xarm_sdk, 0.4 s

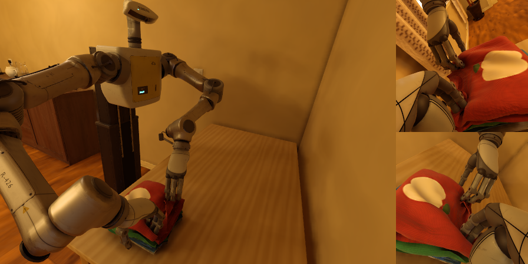R 513 -510 853, 0 2 -100, 20 98 2, 54, tips 13 16 134, 25 86 135, 6 86 135, -12 86 131. L 497 -320 854, 1 -1 -100, -38 92 -2, 54, tips 13 -16 134, 25 -86 136, 7 -86 136, -11 -86 131. Base. Camera 777 -768 1313, -37 84 -39, 90 43 8
right.set_servo_cartesian([513.1, -509.7, 853.5, 178.9, 0.0, 168.4])
right.set_gripper_position(441)
right.move_thumb(12.9, 16.0, 134.0)
right.move_index(24.9, 86.2, 135.3)
right.move_middle(6.4, 85.7, 135.5)
right.move_ring(-11.6, 86.1, 131.1)
left.set_servo_cartesian([497.5, -320.0, 853.6, -179.1, 0.1, -157.4])
left.set_gripper_position(439)
left.move_thumb(12.9, -16.1, 134.1)
left.move_index(24.7, -85.7, 135.5)
left.move_middle(6.8, -85.8, 135.5)
left.move_ring(-11.4, -85.8, 131.2)
base.move(0.0, 0.0, 0.0)

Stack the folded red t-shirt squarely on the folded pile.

right.set_servo_cartesian([514.0, -513.7, 872.0, 179.0, 0.1, 168.4])
right.set_gripper_position(437)
right.move_thumb(12.7, 16.0, 134.0)
right.move_index(25.4, 85.5, 134.8)
right.move_middle(6.4, 85.8, 135.4)
right.move_ring(-11.5, 86.3, 131.1)
left.set_servo_cartesian([497.1, -315.6, 871.7, -179.2, 0.1, -157.4])
left.set_gripper_position(441)
left.move_thumb(12.4, -15.5, 134.1)
left.move_index(24.8, -86.0, 135.3)
left.move_middle(6.7, -85.7, 135.5)
